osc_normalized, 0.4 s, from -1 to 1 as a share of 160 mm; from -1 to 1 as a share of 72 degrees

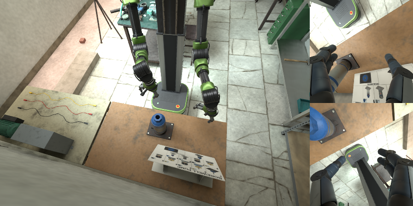R 551 -26 1160, -10 -28 -95, -31 -90 30, 76, tips 0 -47 145, 12 46 147, -12 46 147. L 575 348 1037, -17 -24 -96, 56 78 -29, 116, tips 0 67 146, 12 -66 147, -12 -66 147. Base. Camera 1019 224 1961, -44 -21 -87, -24 96 -10

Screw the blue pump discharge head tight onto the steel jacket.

done
